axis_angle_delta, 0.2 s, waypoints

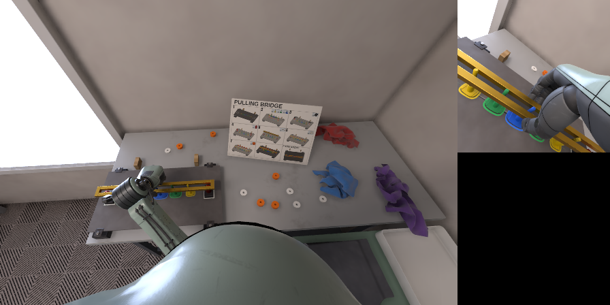R 407 375 114, 4 1 -100, 97 24 4, 36, tips 20 28 148, 31 83 150, 9 83 149, -13 51 67. Base. Head 10 53. Camera 104 14 828, 60 10 -80, 17 -98 0

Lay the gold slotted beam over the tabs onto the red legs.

position: -0.1 0.0 -0.7; rotation: 0.71 -0.69 -0.14 0.1; gripper: 2.2; thumb: 0.3 2.5 -0.7; index: -0.2 -1.3 -0.3; middle: -0.1 -1.1 -0.4; ring: 0.0 0.0 0.0
head: -0.1 0.0
